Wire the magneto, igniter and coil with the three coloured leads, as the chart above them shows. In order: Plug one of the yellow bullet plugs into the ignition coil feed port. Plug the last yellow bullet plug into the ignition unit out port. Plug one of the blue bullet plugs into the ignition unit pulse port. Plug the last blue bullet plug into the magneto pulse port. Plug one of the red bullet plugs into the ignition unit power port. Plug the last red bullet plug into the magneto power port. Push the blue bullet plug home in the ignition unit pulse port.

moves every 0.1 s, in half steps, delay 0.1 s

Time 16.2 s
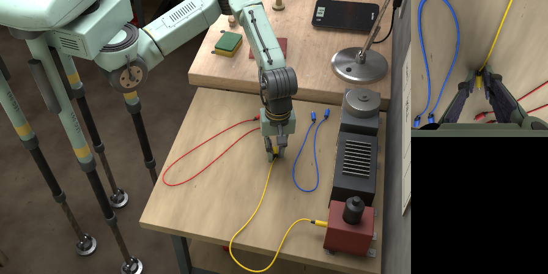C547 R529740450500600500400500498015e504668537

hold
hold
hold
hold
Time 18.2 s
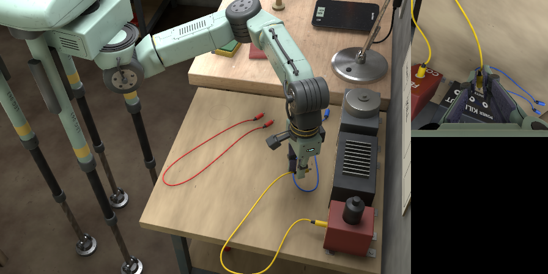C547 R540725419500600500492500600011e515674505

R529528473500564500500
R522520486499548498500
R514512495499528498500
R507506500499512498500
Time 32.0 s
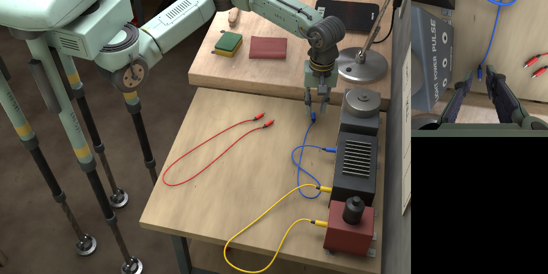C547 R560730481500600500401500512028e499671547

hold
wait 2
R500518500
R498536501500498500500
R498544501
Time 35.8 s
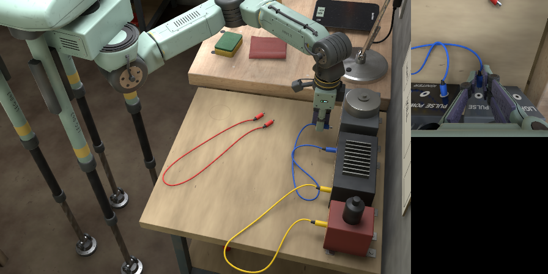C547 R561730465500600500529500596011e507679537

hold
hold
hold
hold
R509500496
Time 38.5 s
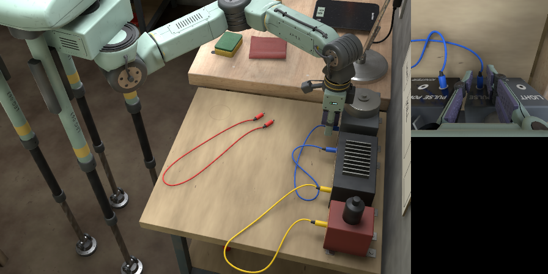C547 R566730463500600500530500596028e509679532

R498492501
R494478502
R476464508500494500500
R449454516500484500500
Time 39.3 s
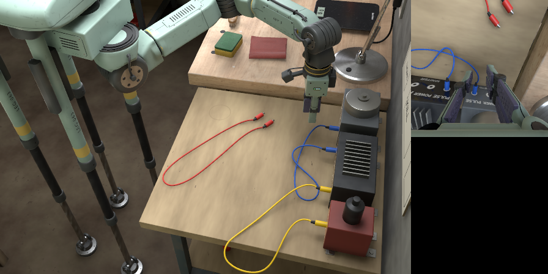C547 R550721469501600500502500600028e500672546

R409510532500440503500e450484556
R412520529500440503500e450488553
R422528527500442503500
R448536517498450501500
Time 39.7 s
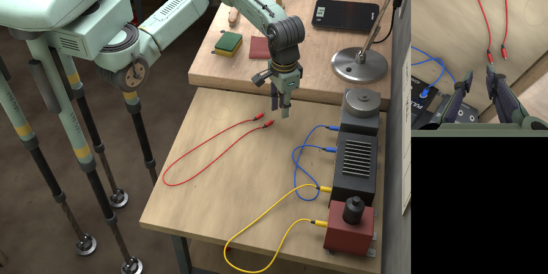C547 R531723476501600500459500591028e490669558

R467536510498462501500
R488524504501480502500
R496512501501490502500
R500504500
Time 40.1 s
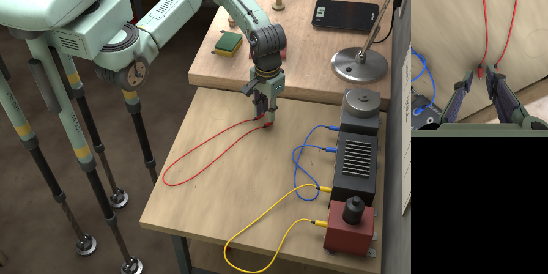C547 R525730478501600500438500579028e487670560

hold
hold
hold
hold
R500516500
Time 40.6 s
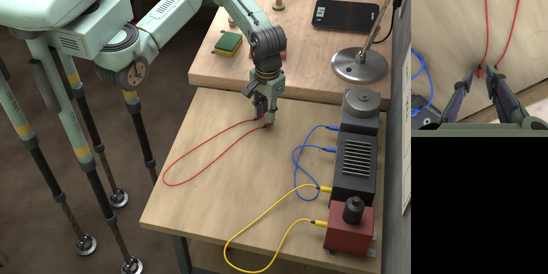C547 R525730478500600500438500578028e487670560

R500534500500502500500
R500542500e502514503
R499538498
R497526500
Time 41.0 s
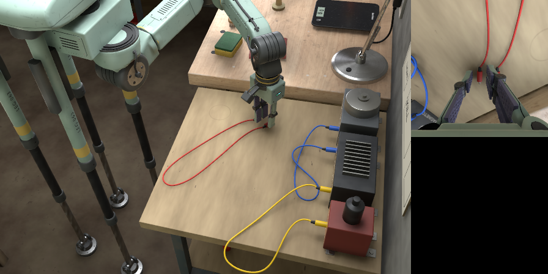C547 R525737478500600500438500579028e488673561

R500516500
hold
hold
hold
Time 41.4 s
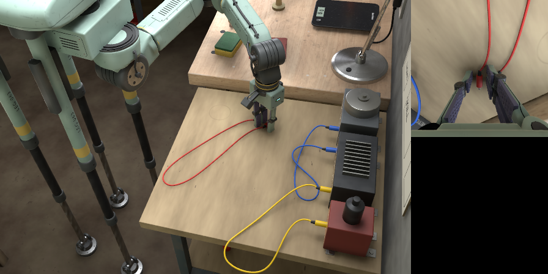C547 R525740478500600500438500579028e488674561

R500500500500500500490
R500500500500500500472
hold
hold
hold
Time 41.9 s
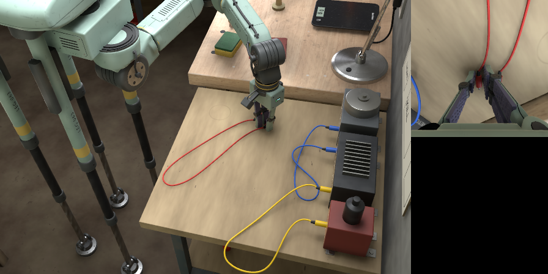C547 R525740478500600500438500579012e488674561

hold
hold
hold
R502490499
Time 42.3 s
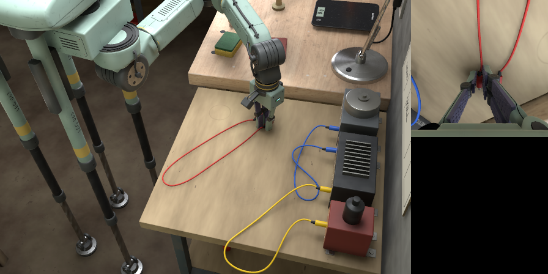C547 R525740478500600500438500579011e488674561

R502474496
R509452483500506500500
R523432460500518500500
R534432436500532500500e545472441
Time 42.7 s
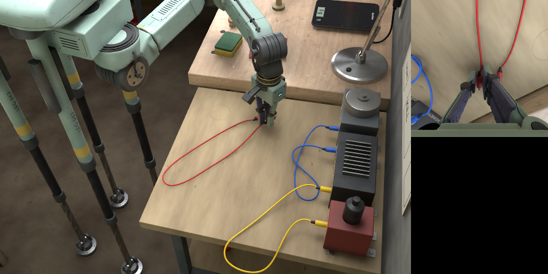C547 R527730474500600500443500582011e491671557

R545450418500548500500e559482422
R551472408500556500500e565498413
R555490403500558500500e563510407
R554504406499558498500e555518408
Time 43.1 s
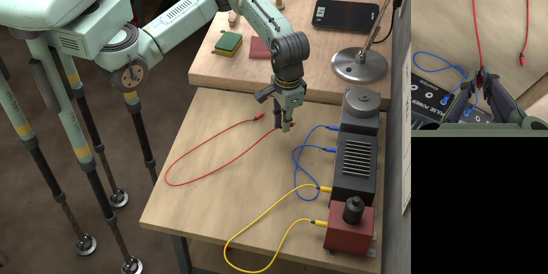C547 R538722454499600500479499598011e504669538

R555516408499560498500e550524407
R555526420499556498500e541528416
R550536447500548497500e526528442
R540532470498536497500
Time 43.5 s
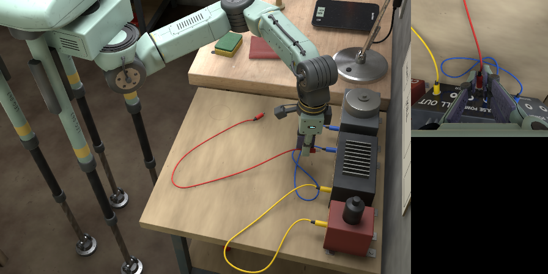C547 R548727438499600501520499598011e513675520

R525522486499520498500
R512512499499510498500
R503504500
hold
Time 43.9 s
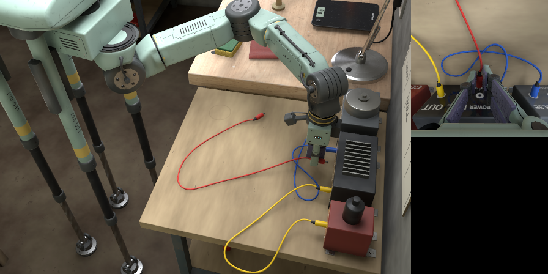C547 R552730436500600500530500595011e514677517

hold
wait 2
R509500498
R518500497
R518500494
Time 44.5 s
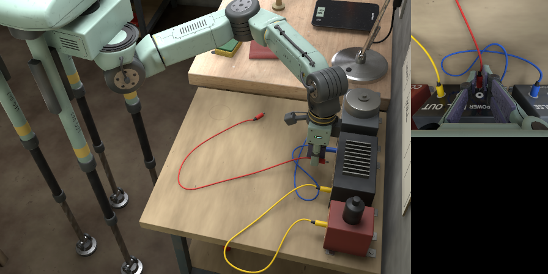C547 R553730435500600500530500595011e514678516

R515500496502500499500
R515500496
R516500495
R520500493
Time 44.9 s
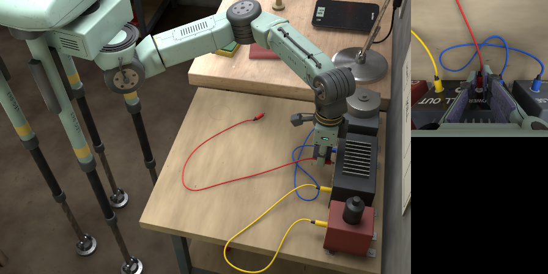C547 R556730435500600501530499595011e515678513

R521500494
R516500495
hold
hold
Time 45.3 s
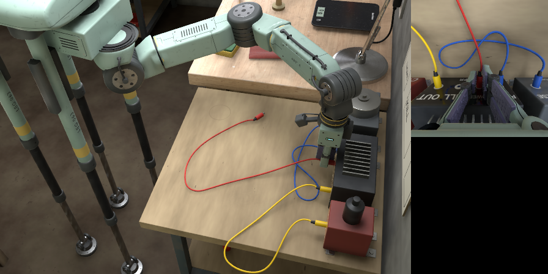C547 R558730434499600501530499595011e515678512

R506500498
R497500500
Re496492511
R497500500
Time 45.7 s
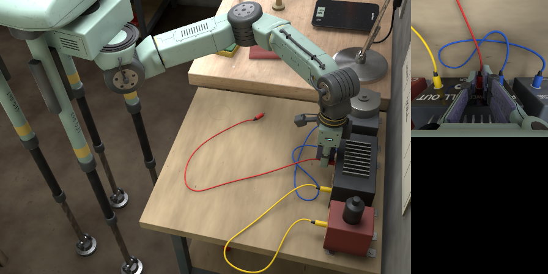C547 R558730434500600500530499595011e515678513

hold
hold
R497500500500500500517
hold
hold
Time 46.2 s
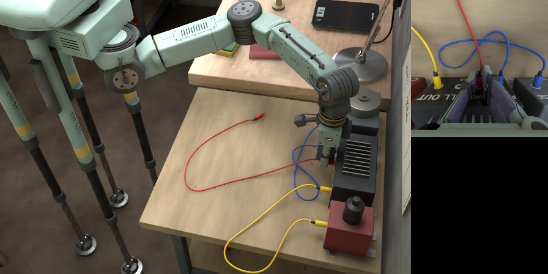C547 R557730434501600500530499595013e515677513

hold
hold
hold
R497490502
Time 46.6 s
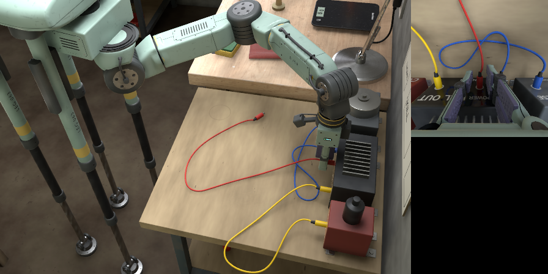C547 R557730434500600500530500595028e515677513

R492476506
R478462524500494500500
R458456550500486500500
R443464571498474501500e467472583
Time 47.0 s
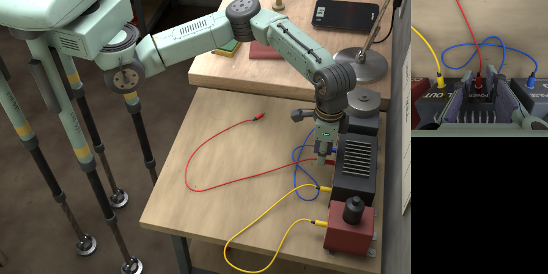C547 R554724438501600500527499596028e512674520

R436480584498462501500e459476594
R434494588501454502500e451482598
R435500587501452502500e448488590
R435504587501452502500e441488588
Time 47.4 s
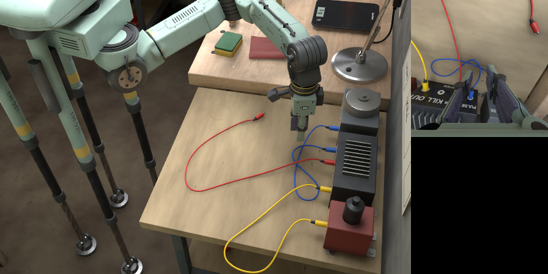C547 R540721456501600500498500600028e502670541

R434506588500450503500e434492588
R435510587500450503500e429496584
R437518588500450503500e422498579
R442526579501454502500e426502568
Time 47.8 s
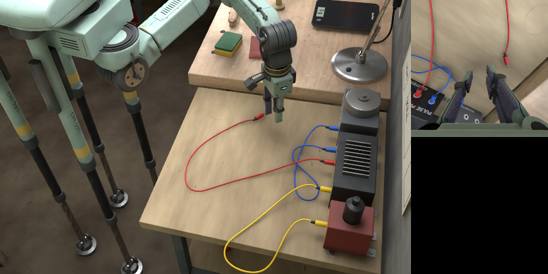C547 R527722475501600500463501593028e487668560

R456534558501460502500e444504548
R474534535500470503500
R489524516500484503500
R498512504501494502500
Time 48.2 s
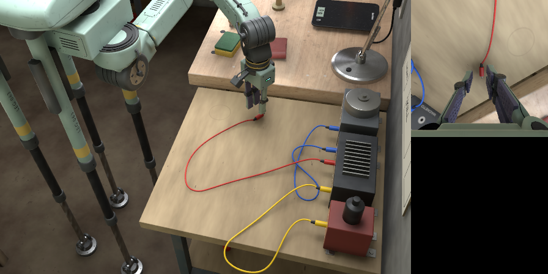C547 R519729486500600500440500580028e479670567

R500504500
R500500500500498500500
R500500500
hold
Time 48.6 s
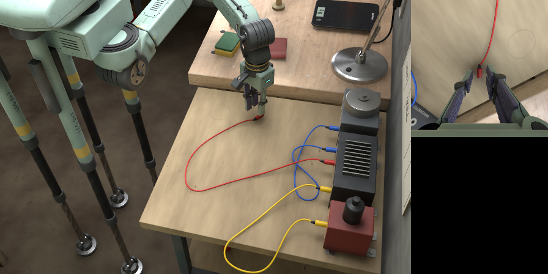C547 R519730486500600500438500578028e479670567

hold
R500518500
R500534500500502500500
R499542498
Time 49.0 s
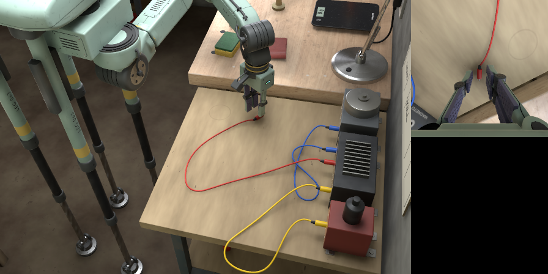C547 R519734486500600500438500579028e479672568

R499538498
R498528501
R498516501
hold
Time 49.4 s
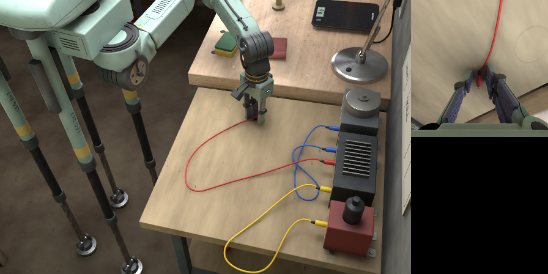C547 R519740486500600500439500579028e480675568

hold
R502500499500500500472
hold
hold
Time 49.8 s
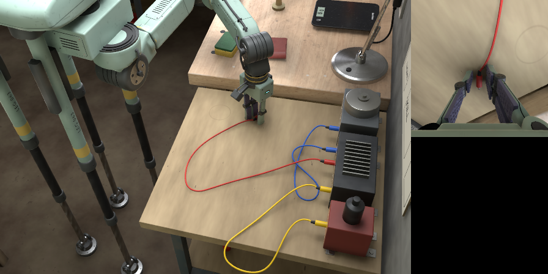C547 R519740486500600500439500579022e480675568

hold
hold
hold
hold
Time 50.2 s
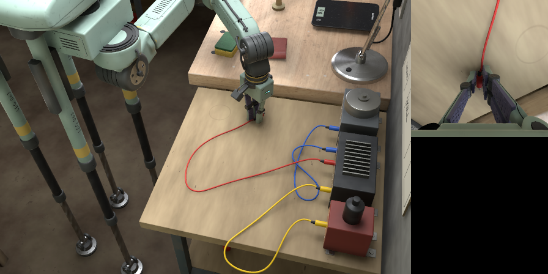C547 R519740486500600500439500579011e480675568

hold
R500498500
R500484500e498486497
R507464500500502500500e498476494
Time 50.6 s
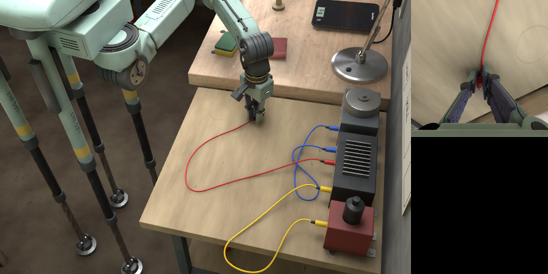C547 R519739486500600500439500579011e480674568

R526442495500510500500
R550428490500524500500
R574440484500540500500
R591458481500554500500
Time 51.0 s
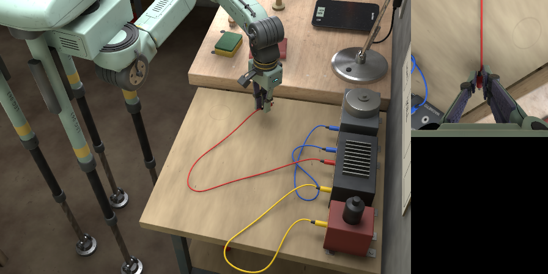C547 R529725484500600500453500588011e485670563

R601480481502558499500e558508448
R604498481500560497500e556512448
R603512480500560497500e554522446
R598524481500560497500e552528446
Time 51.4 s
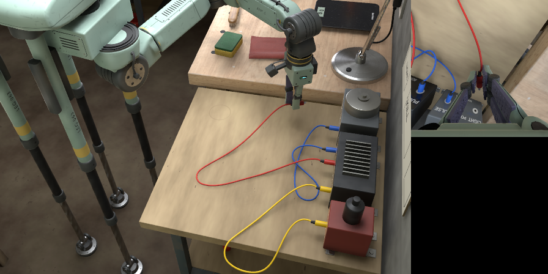C547 R550723479499600500495500600011e497674551

R581532484500554497500e542526453
R556534488500542497500
R534524492500528497500
R518514497502514499500
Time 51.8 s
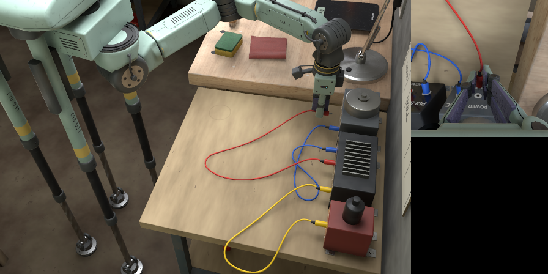C547 R564729476500600500527500596011e504679543

R507506500500506500500
hold
hold
hold
hold
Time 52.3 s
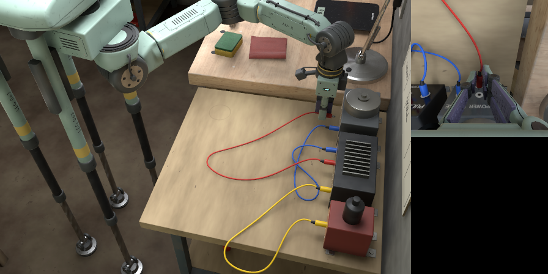C547 R564730476500600500530500595011e504679542

R508500497
R515502494
R516502495
R515500496
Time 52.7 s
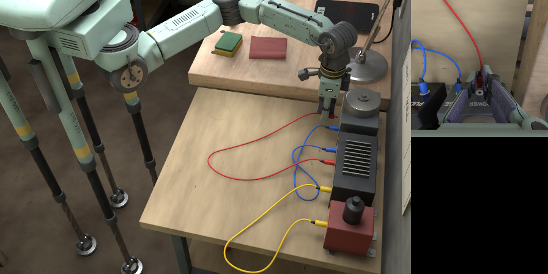C547 R567730475500600500530500595011e506680540

R515498496
R516500495
R520500493500500497500
R522500493
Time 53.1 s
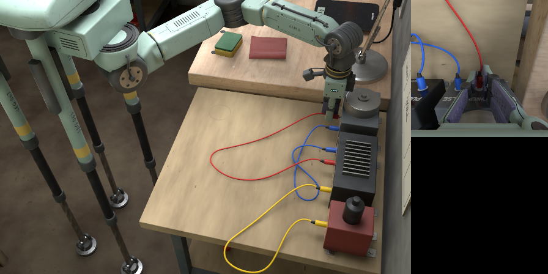C547 R569730474499600501530500595011e507680538

hold
R514500495
hold
hold
R506500498
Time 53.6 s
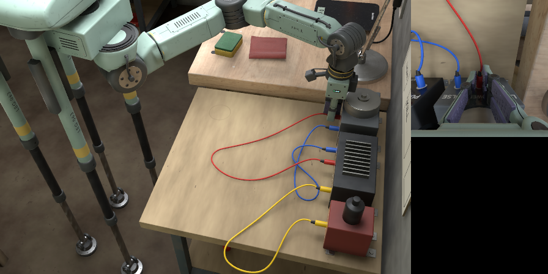C547 R570730474499600501530499596011e508680536

R497500500
R497500500
hold
hold
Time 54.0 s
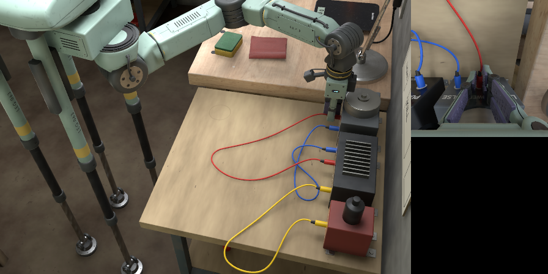C547 R570730474501600500530499596011e507680538

R497500500498500501520
hold
hold
hold
hold
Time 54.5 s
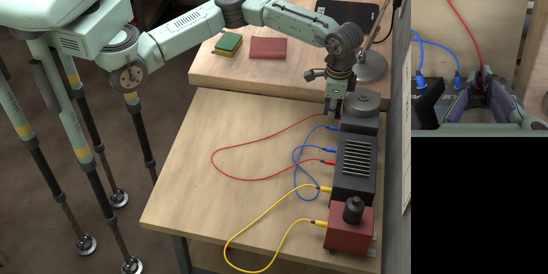C547 R570730474500600500529500596012e507681538

hold
hold
hold
R500490500e497486500
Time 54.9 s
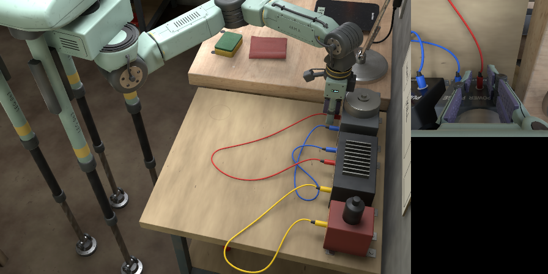C547 R570730474500600500530500596031e507681538

R496474501
R490458503
R482452506
R482460506
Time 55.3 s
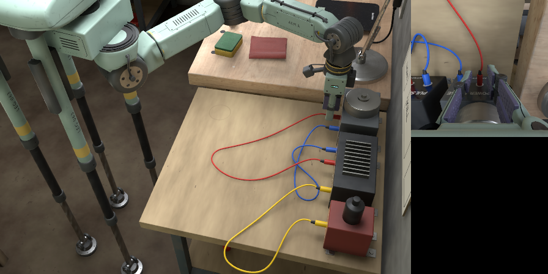C547 R568724475500600500530500596031e505676539

R490482503
hold
R500502500
hold
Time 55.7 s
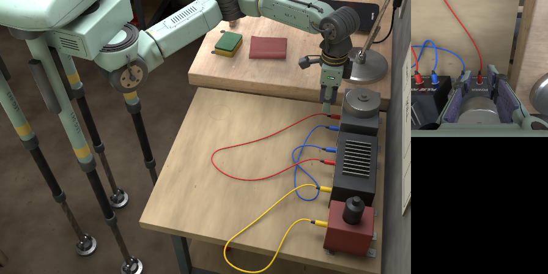C547 R566720475500600500530500596031e505675540

R492498499500500500540
R478494497500500500540
R452486494500500500540
R427478490500500500540e475478529
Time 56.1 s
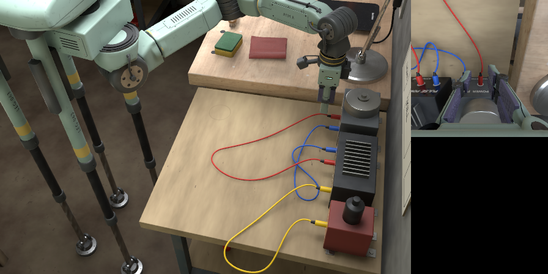C547 R563719475500600500529500596041e503674543

R410472488500500500540
R405470487501500502540
R402472487501500502540
R405472487498500501540e473478523
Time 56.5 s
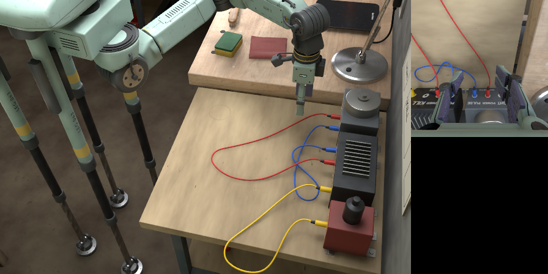C547 R543714473501600500530499596075e497670549

R413474488498500501540e475476519
R430478490
R450486493
R471492495
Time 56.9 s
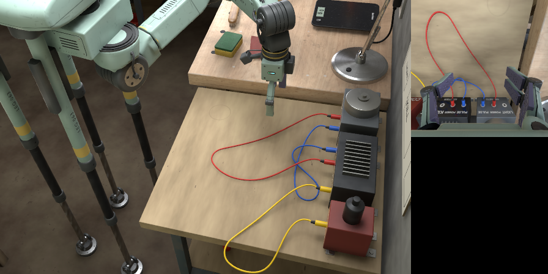C547 R526708471501600500530500596110e492666553

R488496497
hold
R500500500501500502500
hold
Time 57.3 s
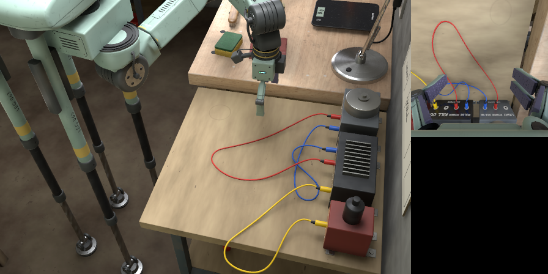C547 R523708470501600500529500596120e492666553

hold
hold
R513506490500500500460
R529514478500500500460
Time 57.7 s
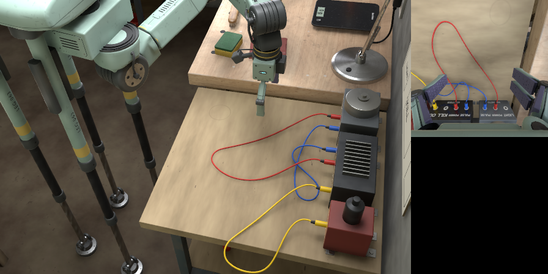C547 R524708470500600500529500596120e493666552

R552524463500500500460
R571534451500500500460e544510446
R579538442500500500460e547512436
R581538441499500498460e546516432
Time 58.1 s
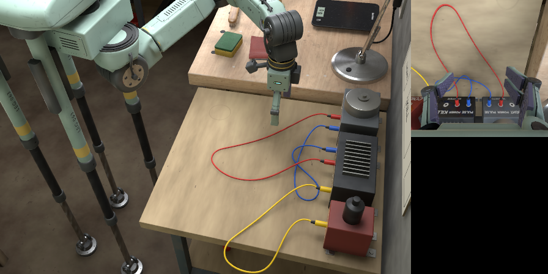C547 R535714461499600501530500596092e502668541

R584534441499500498460e544520429
R580526444499500498460e540518427
R572520453499500498460e530514437
R560512467
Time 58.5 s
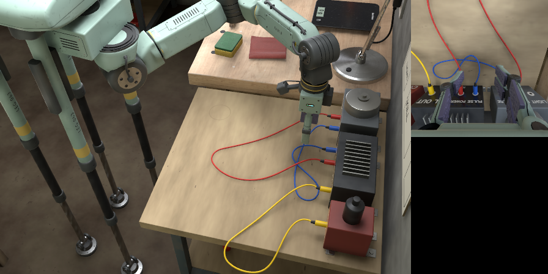C547 R552720448499600500530500596055e510672525

R539506483
R521502491
hold
R502500499
